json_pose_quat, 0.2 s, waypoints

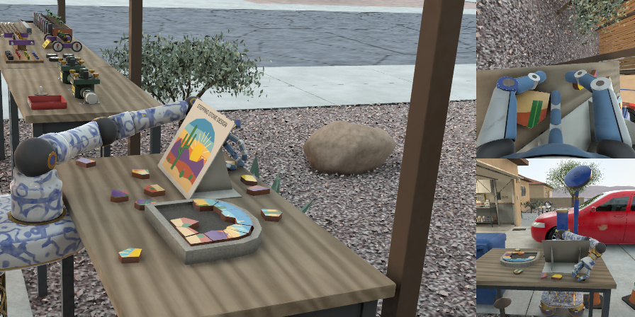R 725 107 30, 43 -66 -61, -56 -73 40, 36, tips 0 -26 147, 22 13 146, -22 13 147. Base. Camera -161 -1830 709, 40 87 -30, 92 -40 6
{"arm": {"position": [0.725, 0.107, 0.030], "rotation": [0.305, 0.874, -0.207, 0.318], "gripper": 0.036, "thumb": [0.000, -0.026, 0.147], "index": [0.022, 0.013, 0.146], "middle": [-0.022, 0.013, 0.147]}, "base": [0.000, 0.000, 0.000]}

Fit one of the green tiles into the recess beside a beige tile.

{"arm": {"position": [0.724, 0.112, 0.029], "gripper": 0.035, "middle": [-0.022, 0.013, 0.146]}}
